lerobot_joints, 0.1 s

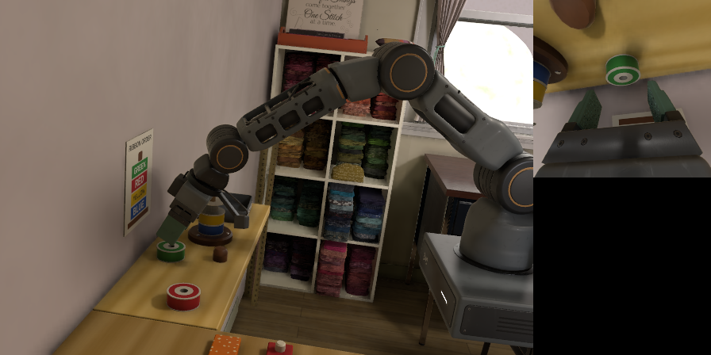R joints -9 48 78 -14 28 24, 692 83 61, 47 -4 -88, 6 100 -1, 73. Torso joints 503. Camera 478 1049 457, 5 -96 -28, -99 -8 9
{"j1.pos": -9.4, "j2.pos": 47.5, "j3.pos": 77.9, "j4.pos": -14.0, "j5.pos": 27.6, "j6.pos": 23.8, "grip.pos": 77, "t1.pos": 503.0}

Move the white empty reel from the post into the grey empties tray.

{"j1.pos": -7.6, "j2.pos": 41.1, "j3.pos": 80.2, "j4.pos": -10.8, "j5.pos": 31.3, "j6.pos": 19.0, "grip.pos": 77, "t1.pos": 503.0}
